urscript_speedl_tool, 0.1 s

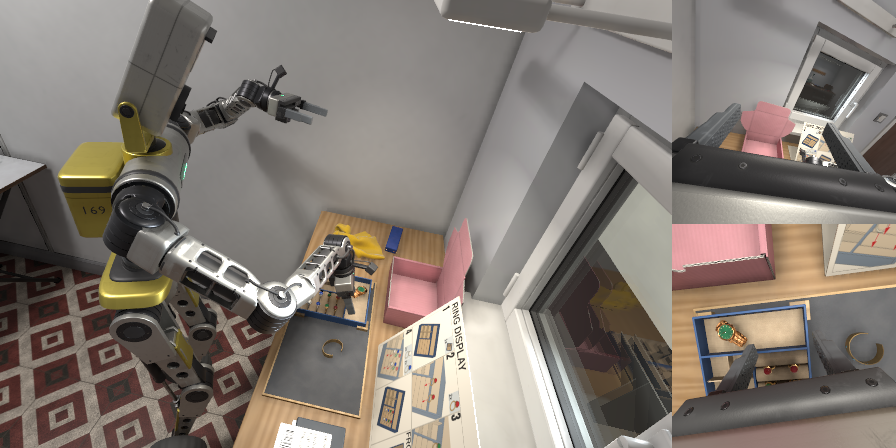R 149 820 730, 33 94 -3, -6 -1 -100, 74. L -10 372 989, 94 7 -34, -33 -14 -94, 110. Base. Camera 903, 7 60 80, 99 -12 0

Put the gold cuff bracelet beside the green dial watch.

speedl(in_tool([-0.058, 0.258, 0.028, -0.41, 0.05, 1.19]), a=5) # right
rq_move(60) # right
speedl(in_tool([0.000, 0.000, 0.000, 0.00, 0.00, 0.00]), a=5) # left
rq_move(0) # left
set_base([0.000, 0.000, 0.00])
